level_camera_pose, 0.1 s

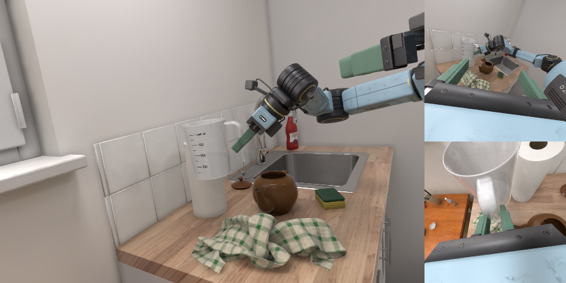R 51 151 711, -70 67 25, 34 1 94, 22. L 202 -9 299, -9 7 99, 99 -7 9, 110. Camera 403, -2 18 98, 99 12 0
R513538428430567525534501594022 L551498325491507599599493509110

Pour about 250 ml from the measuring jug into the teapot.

R523531425436571529543502590000
